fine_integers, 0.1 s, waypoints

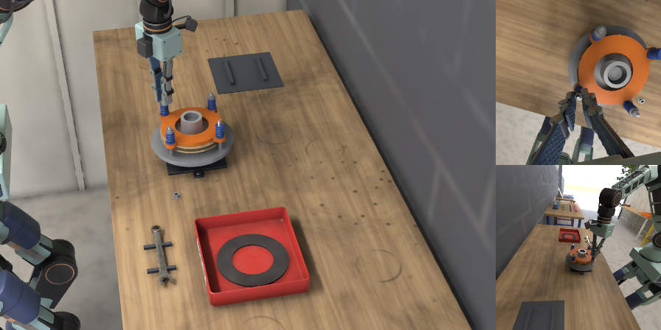R 470 57 143, 0 2 -100, 54 -84 -2, 13. Base. Camera 363 -1563 1231, 14 76 -63, 98 -19 -1
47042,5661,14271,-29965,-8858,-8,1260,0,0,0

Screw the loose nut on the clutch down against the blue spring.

47015,5676,14201,-31282,-1786,19,873,-46,52,0
